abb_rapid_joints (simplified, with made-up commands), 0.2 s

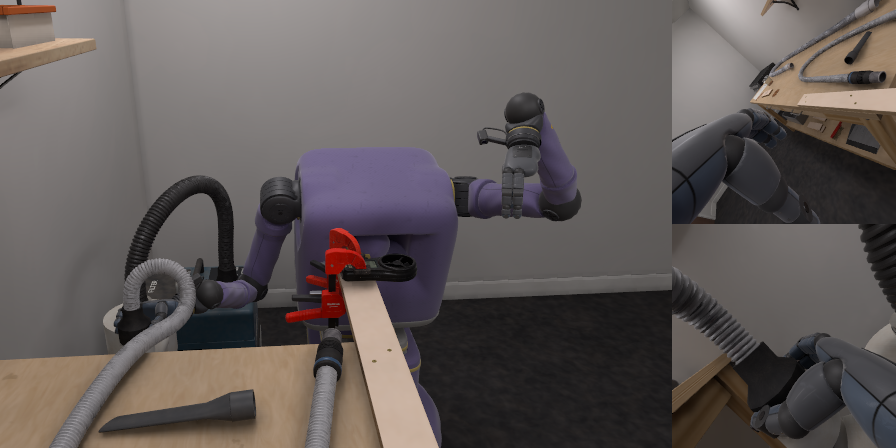R joints -1 13 34 129 -28 -47 127, 456 -579 810, 95 -28 -13, -27 -96 5, 61, tips 24 6 106, 26 82 106, 7 82 106. L joints 119 28 -45 86 67 -103 24, 621 172 1134, 19 1 -98, -91 39 -17, 83, tips 17 11 104, 26 -92 107, 7 -92 107. Torso joints 142. Camera 1590 -270 1491, -93 11 -36, 11 99 1
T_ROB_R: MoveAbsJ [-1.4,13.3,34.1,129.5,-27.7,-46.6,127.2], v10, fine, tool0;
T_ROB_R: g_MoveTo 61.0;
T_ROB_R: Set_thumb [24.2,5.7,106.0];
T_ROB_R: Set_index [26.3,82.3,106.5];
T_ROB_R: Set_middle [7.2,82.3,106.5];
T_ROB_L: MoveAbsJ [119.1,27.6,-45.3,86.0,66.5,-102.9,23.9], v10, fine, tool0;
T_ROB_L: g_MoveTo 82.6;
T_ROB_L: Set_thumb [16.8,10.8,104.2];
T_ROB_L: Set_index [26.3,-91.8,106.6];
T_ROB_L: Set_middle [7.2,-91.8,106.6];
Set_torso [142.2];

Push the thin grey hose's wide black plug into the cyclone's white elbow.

T_ROB_R: MoveAbsJ [-1.4,13.8,34.3,129.7,-27.4,-46.8,126.8], v20, fine, tool0;
T_ROB_R: g_MoveTo 45.9;
T_ROB_R: Set_thumb [22.5,49.8,94.0];
T_ROB_R: Set_index [25.3,47.0,98.6];
T_ROB_R: Set_middle [7.2,61.4,104.5];
